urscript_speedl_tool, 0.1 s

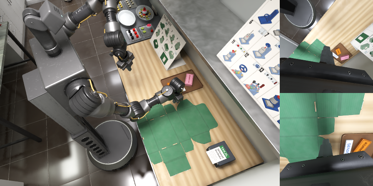R 155 1090 609, 0 100 0, -50 0 86, 0. L -143 847 730, 11 98 14, 63 -17 76, 0. Base. Camera 1183, -7 84 54, 100 9 0

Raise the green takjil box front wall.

speedl(in_tool([0.000, 0.000, 0.000, 0.00, 0.00, 0.00]), a=5) # right
rq_move(255) # right
speedl(in_tool([0.000, 0.000, 0.000, 0.00, 0.00, 0.00]), a=5) # left
rq_move(254) # left
set_base([0.002, 0.000, -0.59])
